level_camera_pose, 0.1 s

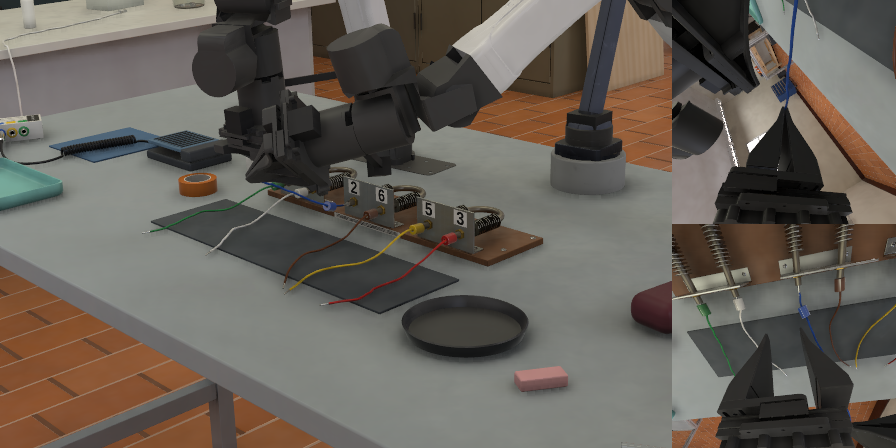R -59 406 1328, 7 100 3, 69 -3 -72, 40. L -103 358 1187, -92 28 26, 4 74 -67, 1. Camera 1293, -1 33 94, 100 4 0
R485601582507600503569497428040 L474590547408528526504574433001

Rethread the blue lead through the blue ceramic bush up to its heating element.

L472597544410529533504580441000
